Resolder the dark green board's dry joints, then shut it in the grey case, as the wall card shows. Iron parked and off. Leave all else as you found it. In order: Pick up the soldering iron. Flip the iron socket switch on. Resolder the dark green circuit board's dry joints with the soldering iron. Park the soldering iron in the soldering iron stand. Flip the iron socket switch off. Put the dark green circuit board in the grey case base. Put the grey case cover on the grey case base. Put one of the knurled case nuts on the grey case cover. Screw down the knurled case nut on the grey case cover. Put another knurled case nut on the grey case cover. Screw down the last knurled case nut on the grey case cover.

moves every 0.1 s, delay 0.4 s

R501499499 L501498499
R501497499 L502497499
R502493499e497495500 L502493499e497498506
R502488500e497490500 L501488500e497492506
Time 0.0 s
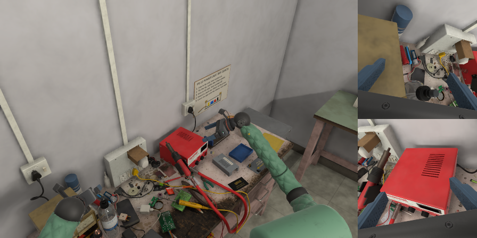C535 R536726523415552512519508598110e658781460 L411710410487564576583465543110e395701247

R502483500e498485500 L501482499e497486505
R501479499e497481501 L502479499e497484506
R501474499e497477502 L502474499e497482507
R501472499e496476502 L501472499e496483508
R501474500e496477502 L501473499e496483507
R501476500e497479500 L501476500e497481506
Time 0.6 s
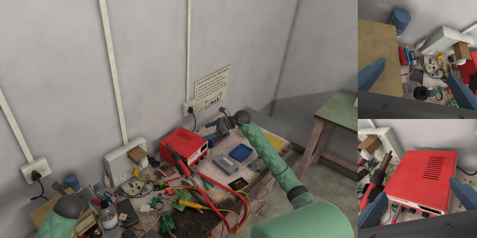C535 R537723523415552512519508598110e658777460 L411707410487564576583465543110e395697247

R502478499e498480500 L501478500e497481506
R502478499e498480500 L501477499e497482506
R501477499e497479500 L502476499e497482506
R501477499e497479500 L502477499e497482506
R501476499e497478501 L501475499e497481506
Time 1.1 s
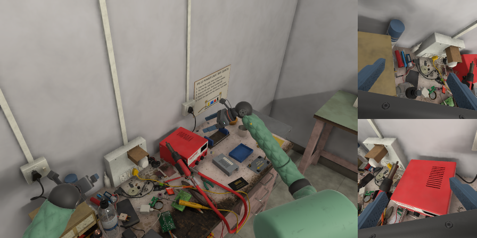C535 R536710523415552512519508598110e658765461 L411694410488564576583465543110e395686247

R502478500e497479501 L501477499e497482506
R502479500e497481500 L501479499e497483506
R501478499e497480500 L502478500e497483506
R501478499e497480500 L502478499e497482506
R502478499e497480500 L502478499e497482506
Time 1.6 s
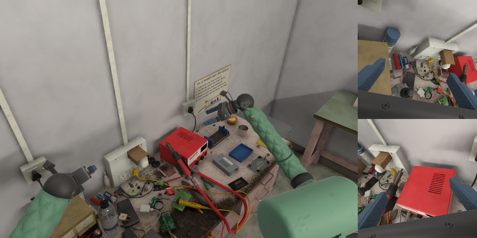C535 R536697523415552512519508598110e658751461 L411681410487564576583465543110e395673247

R502478499e497480500 L501477499e497482506
R501477499e496479501 L501476499e496482507
R501478499e497479501 L501477499e497483506
R501478499e497480501 L502478499e497483507
R502479500e497481500 L502479499e496484507
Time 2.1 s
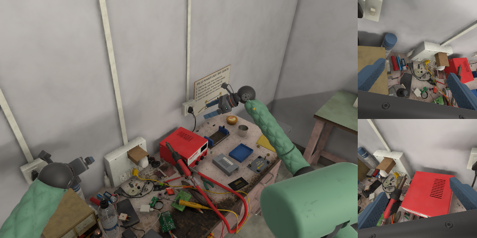C535 R537686523415552512519508598110e658741461 L411670410487564576583465543110e395662247

R502478500e496480500 L502478499e496484507
R502478499e497479500 L501478499e497482506
R501481499e497481499 L501482499e497480505
R501488499e497487498 L502487499e497485505
R501493499e497493499 L502492499e497493506
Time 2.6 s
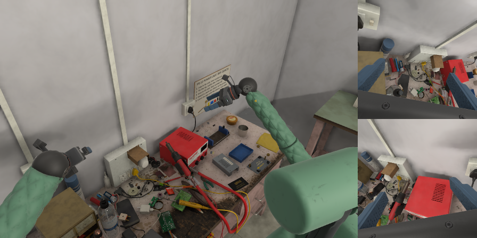C535 R536675524415552512519508598110e658730461 L411660410487564576583465543110e395651247

hold
hold
L501497500
R502497499
hold
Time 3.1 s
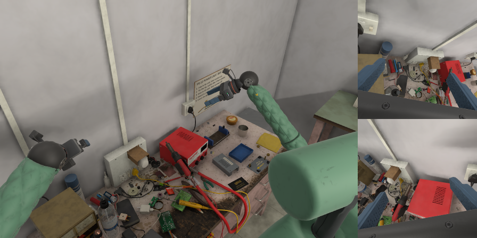C535 R536669523415552512519508598110e658724460 L411653410487564576583465543110e395643246

B496500502
B486499509
B472497519
B459494528
B447493535
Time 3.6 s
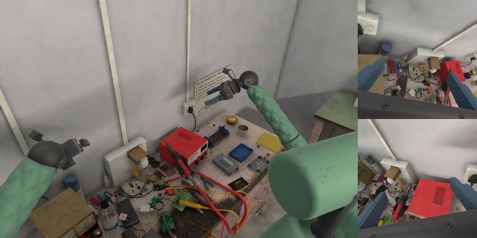C535 R536669523415552512519508598110e658724460 L411653410487564576583465543110e395643247

B441492539
B439492540
B442492539
B450494534
B459495528
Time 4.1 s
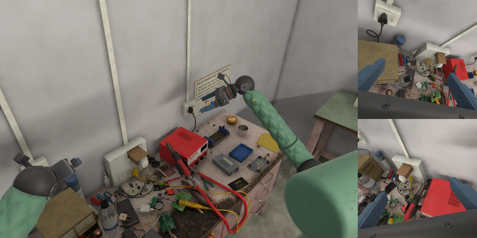C535 R527668501415552505510508599110e654724447 L412653376481564574579465551110e415643206

B473497518
hold
hold
hold
hold
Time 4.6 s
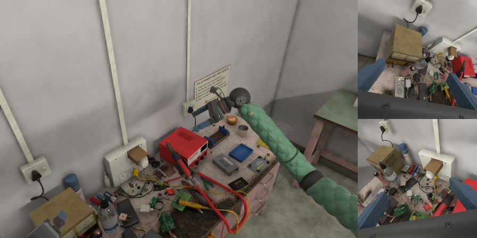C535 R517669472415552495499508600110e649724435 L417653336472564572573465559110e434644174

hold
hold
hold
hold
hold
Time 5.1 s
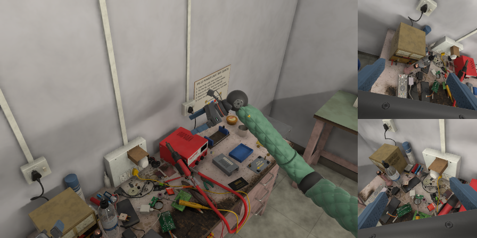C535 R515670470415552493498509600110e648724433 L417654332472564571572465560110e438643168

hold
R502499499500500500460 L502499500500500500460
R503500497500500500460 L504500502500500501460
R504504496500500500460 L506504507500500501460
R504509495501501500460 L509510515500500502460
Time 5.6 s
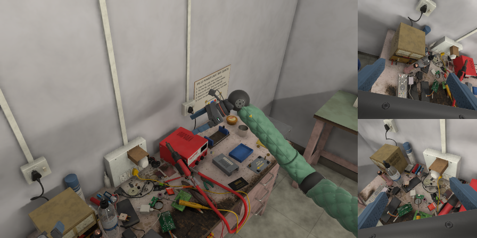C535 R516669469415552494498508600110e648724433 L418653331471564571572465560110e438644168

R504515494501501500464 L511515522500500502460
R504520492500502500500 L513521529499501503460
R506523490500502500500 L516525534499501504472
R507527488501502499500 L519529539500501505500
R508530486501502499500e512520486 L522531543500500505500
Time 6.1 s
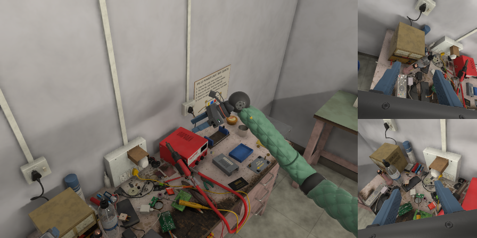C535 R517671468415552494498508600051e650725433 L420656334471564571572466560048e435645172

R508531485501502499500e511521484 L522533545499500505500
R508532485501502499500 L522534546499501505500
R507532486501502499500 L522534546499501506500
R507532485501503500500 L522534546499500506500
R508531485501503500500 L522533546500500505500
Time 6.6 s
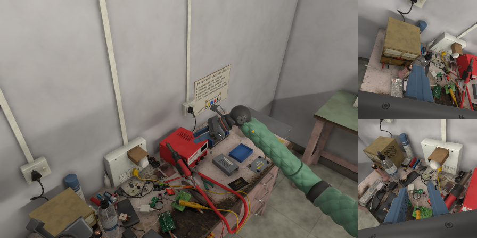C535 R519685462415553498502507600034e657733427 L427670353467562571575472559000e422660193

R508532485501502499500 L522534546500501505500
R508532485501502499500 L522534546499501505500e500538561
R507531486501502499500 L522533545499501505500e503534559
R508531485501502499500 L522534546500501505500e507534558
R507531485501503499500 L522534546500500506500
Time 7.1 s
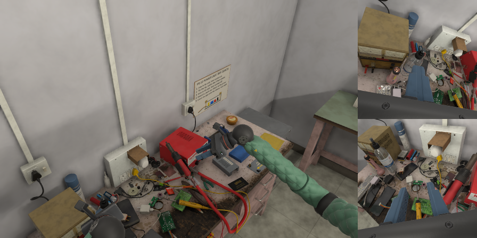C535 R522702455416554503507505600034e666743418 L438689378462560570578480559000e414682225

R508532485 L522534546500500506500
R508532486501502500500 L522533545499501505500
R508533486501503499500e510516478 L522534546499501505500
R507531485501503499500 L521533545500501505500
R506529486501502499500 L519531542500501505500
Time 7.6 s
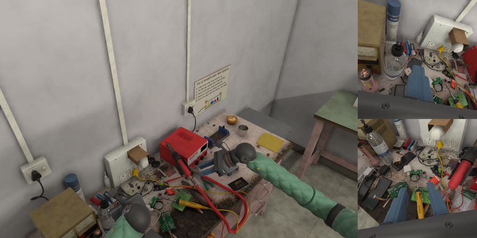C535 R525719448417556508511503599034e675751409 L449708403458558570580488558000e416700254

R506526488501502499500 L517527537500501504500
R505520490 L514522531500500504500
R504516491 L511517523500500503500
R502511493501501500500 L508512516
R502508495 L505507511500500501500
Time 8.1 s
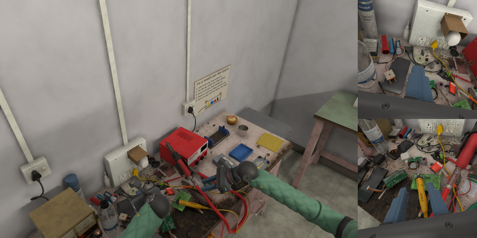C535 R528737441419557512515501599034e682758398 L459726426454555570582496557000e425713278

L503502505
hold
hold
hold
hold
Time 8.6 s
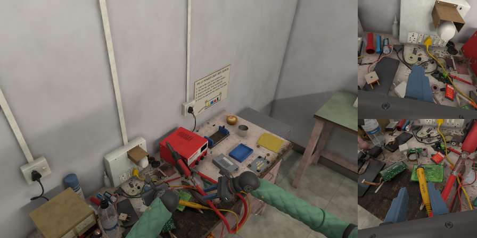C535 R530745437419557514517500598034e686762392 L465735439452553570582500557000e431719291

R500498498 L500498498
R500497498 L500497497
hold
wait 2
R497503500501501497500
R492508501503501494500
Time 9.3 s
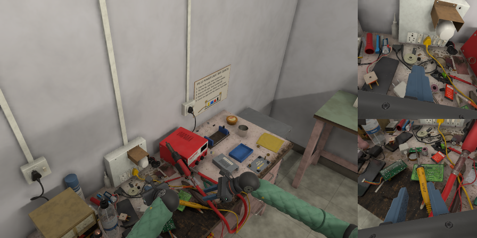C535 R530745437419557514517500599034e685761393 L465735438452553570582500557000e431718290

R485515502505501490500
R481522503506502486500
R480529504507503485500
R482533505507502486500
R489532505505501490500
R495529505503501495500
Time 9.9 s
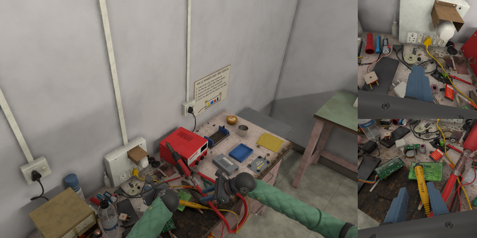C535 R527749437424563517518495598034e681761395 L465735438452553570582500557000e431718290

R499523504501501498500
R501517503
R501509502
R501505500
R501501499
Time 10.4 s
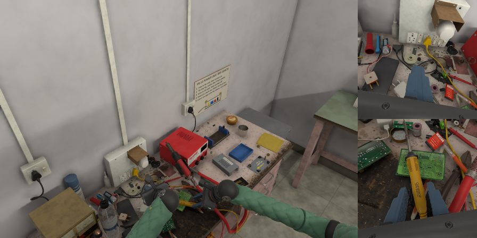C535 R519765440439575526519481596034e670762397 L465735438452553570582500557000e431718290

R501500499
hold
hold
R500498499500500500466
hold
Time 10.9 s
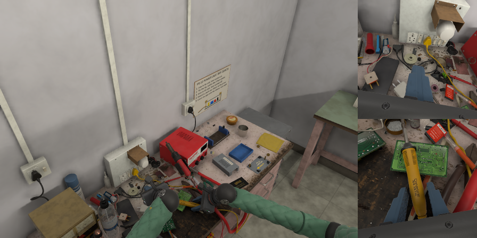C535 R519771441440575526519481596034e670763396 L465735438452553570582500557000e431718290

hold
hold
hold
hold
hold
hold
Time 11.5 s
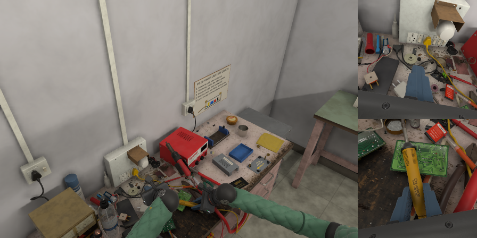C535 R519771441440575526519481596021e670763396 L465735438452553570582500557000e431718290

R500497500
R499495500
R496489500
R492483500
R487475501
R483470501499501500500
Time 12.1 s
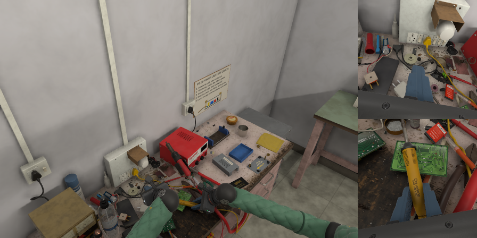C535 R519771442440575526519481596021e670763396 L465735438452553570582500557000e431718290

R482468498495503501500e468499508
R485470494490507502500
R490475489485511502500
R494480484480515503500
R495484481476518504500
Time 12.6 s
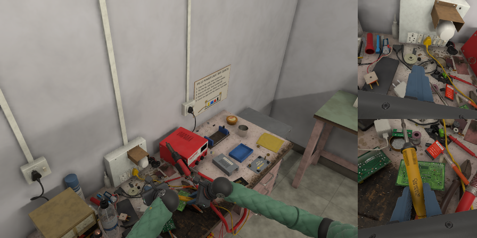C535 R513760442440575526520483596021e663762400 L465735438452553570582500557000e431718290

R495485482475519504500
R493482484474519503500
R492480486473519504500e460511479
R490477489473520504500e458510479
R489475493474520504500e457506481
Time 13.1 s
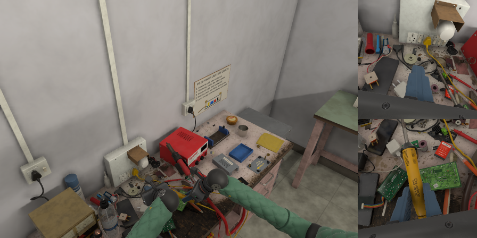C535 R508750435440578515543517589021e648766396 L465735438452553570582500557000e431719290

R488472498473520504500e455503484
R489472503473520504500e459499488 L501498500
R490473510473520504500e472492503
R491474520474519504500e477489508
R493476529474520505500
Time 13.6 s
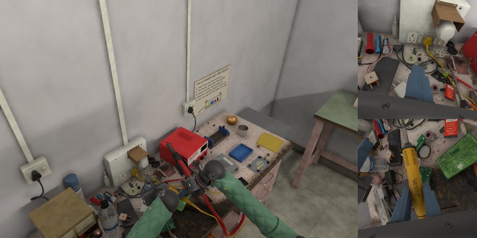C535 R503739430436577499566556550021e629772386 L464735438452553570582500557000e431718290

R495479536473520505500
R496480541474520505500
R498481546474520504500
R499483547475519504500e470483507
R501486545478517504500e473483508
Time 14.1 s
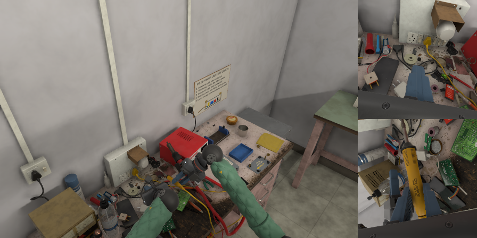C535 R497725442427566486568572486021e610768384 L464735438452553570582500557000e431718290

R501489536483513503500e480486508
R502491526489509502500e487489508
R502494514494506501500
hold
hold
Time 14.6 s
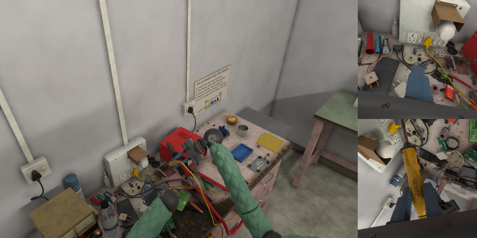C535 R496718465418555484552560439021e596761387 L464735438452553570582500557000e431718290

R501498500
hold
hold
hold
hold
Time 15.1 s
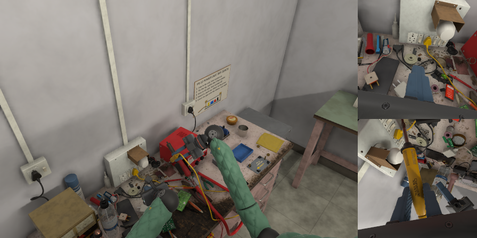C535 R496717468417553486548557433021e595760387 L464735438452553570582500557000e431718290

hold
hold
R502498500499500500500
hold
hold
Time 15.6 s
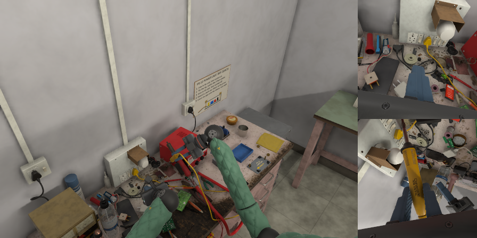C535 R496717469417553486548557434021e595759387 L464735438452553570582500557000e431718290

hold
hold
hold
hold
hold
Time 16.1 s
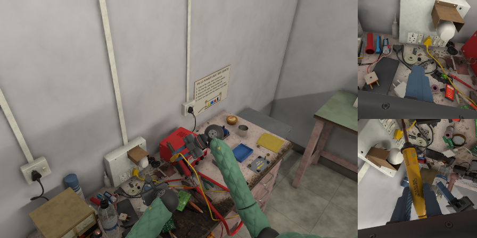C535 R496717469417553485548557433021e595759387 L464735438452553570582500557000e431718290

hold
hold
hold
hold
hold
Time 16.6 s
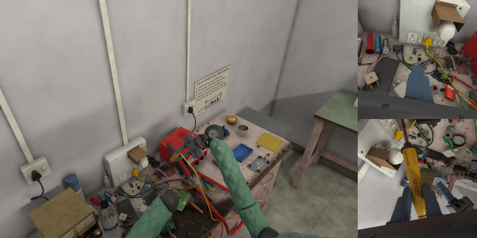C535 R496717469417553485548557433021e595759387 L464735438452553570582500557000e431718290

hold
hold
hold
hold
R501501501
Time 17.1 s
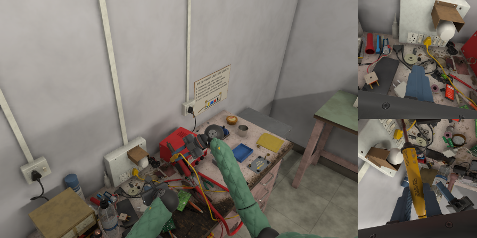C535 R496717469417553485548557433021e595759387 L464735438452553570582500557000e431718290

R500503503499501500500
R499507506
R498511509499501500500
R498515512499501500500
R498518514499501500500
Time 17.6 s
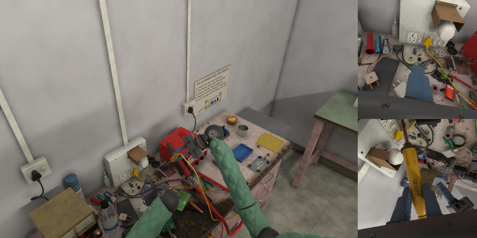C535 R496718469417553485548556433021e595759387 L464735438452553570582500557000e431718290

R498518515498500500500
R498518514498499501500e496493506
R498516513498499501500
R498514510498499501500
R498511508
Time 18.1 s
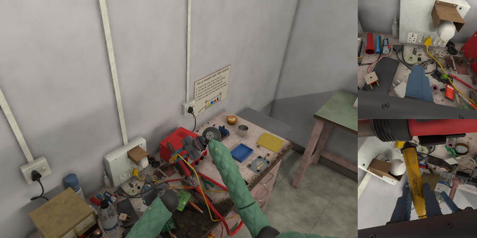C535 R494726475417553485547555431021e596759388 L464735438452553570582500557000e431718290

R498509506
R499506503
R500503501
hold
R501499500
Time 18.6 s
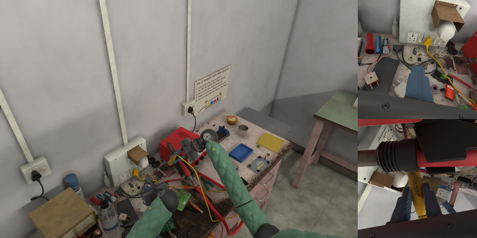C535 R492734481416552482548554431021e595757390 L464735438452553570582500557000e431718290

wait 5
R502498500
hold
hold
hold
R502498499500500500511 L501501504501498499500
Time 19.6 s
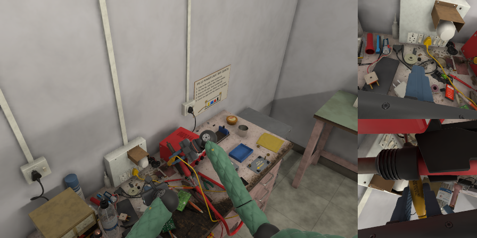C535 R492736482416552482548554431021e595757391 L464735438452553570582500557000e431718290

L501505509504496497500
L501510518507492493500
L501515525510488491500
L501520532513484488500
L501523536515482487500
R501498500 L500524538515481486500
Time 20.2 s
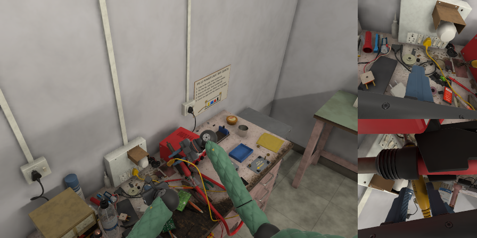C535 R492736482416552482548554431032e596757391 L464737442450552570578493562000e434722293

L500525538516480486500
L499524538515482487500
L498525538513484489500
L492524539510488492500
L489525540507492494500
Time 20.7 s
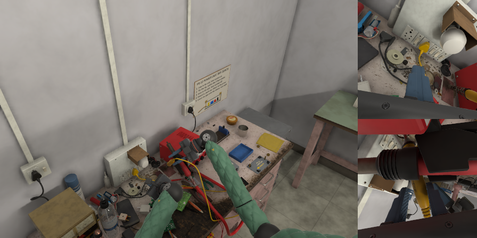C535 R492736482416552482548553431032e596757391 L463749459442548565554463576000e448735305

L483522538504495497500
L482519536
L481513530
L484508523
L487503515
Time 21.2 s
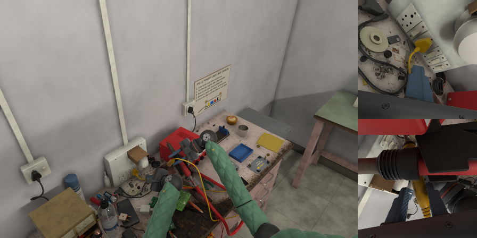C535 R492736482416552482548553431032e596757391 L459763480435547560528442576000e467742322

L492500508
L496498502
hold
L500498499
hold
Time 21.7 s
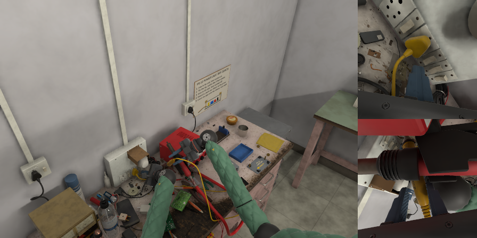C535 R492736482416552482548553431032e596757391 L451769493435547559527441576000e474737334

hold
hold
hold
R499498498
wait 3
L499498500
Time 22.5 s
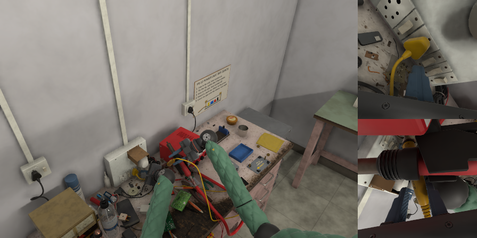C535 R492736482416552482548553431032e596757391 L450769494435547560527441576000e475737335

L498499502501500499500
L497499503
L497499502
L497498502
L497498502
L497498502
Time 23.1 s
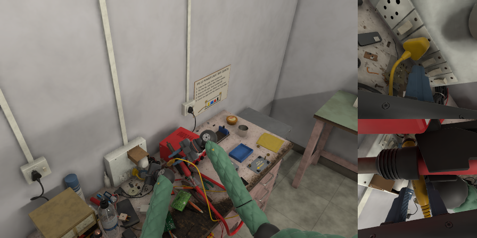C535 R492736482416552482548553431032e595757391 L450769495435547560527441576000e475736335

L497498502
L501497498
hold
L501497497
hold
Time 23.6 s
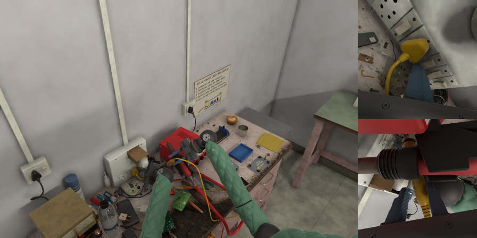C535 R492736482416552482548554431032e596757391 L448770496435547560527441576000e476735337

hold
hold
L503498496
L506498493
L510497488
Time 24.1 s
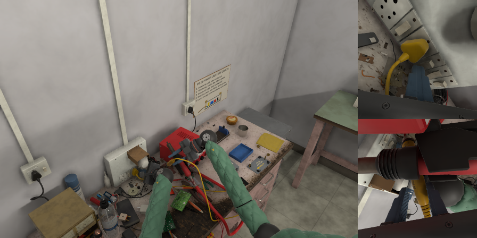C535 R492736482416552482548554431032e595757391 L449769496435547560527440576000e475736336

L515495484
L517492478
L518488472
L518481467
L519477464
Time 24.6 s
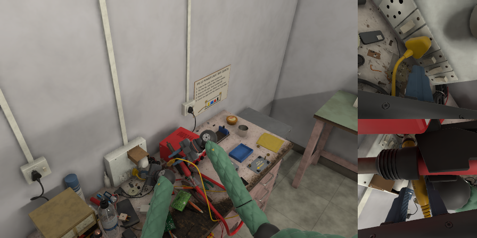C535 R492736482416552482548553431032e595757391 L453768491435547560527440576000e474738332

L515477468
L512481474
L507488485
hold
hold
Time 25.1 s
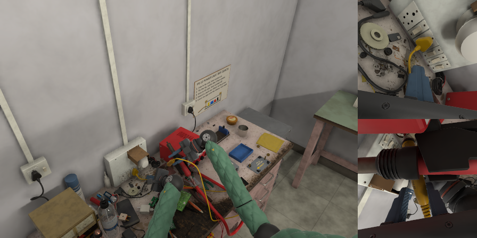C535 R492736482416552482548554431032e596757391 L461761477435547560527440575000e469744322

L501498500
hold
hold
hold
L501497500
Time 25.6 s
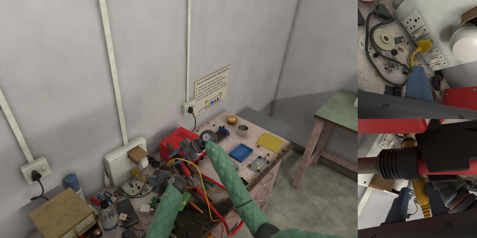C535 R492736482416552482548553431032e595757391 L463757472435547560527440576000e467745317

hold
hold
hold
L501498492498502501500
L501498484496505502500
L501497473494508503500
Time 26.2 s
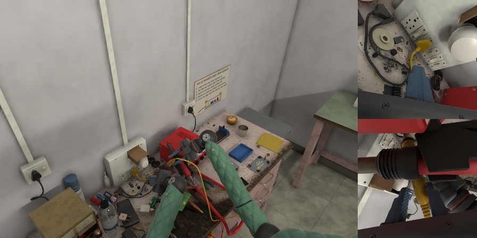C535 R492736482416552482548554431032e595757391 L464757472435547560527440576000e467745318

L502496463492511504500
L503496453489514505500
L503496446487516506500
L503496444486517507500
L504496443486517507500
